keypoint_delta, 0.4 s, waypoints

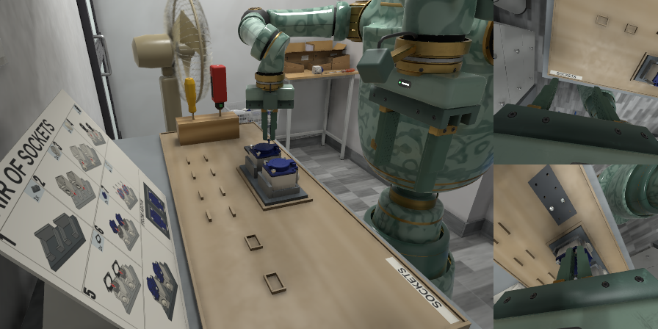R 51 291 751, 0 100 0, 100 0 -2, 7. L 191 185 357, 0 100 1, -31 -1 95, 62. Base. Camera 1236, -1 44 90, 100 2 0

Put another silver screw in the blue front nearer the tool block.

R500509499507499501493499501 B500500500
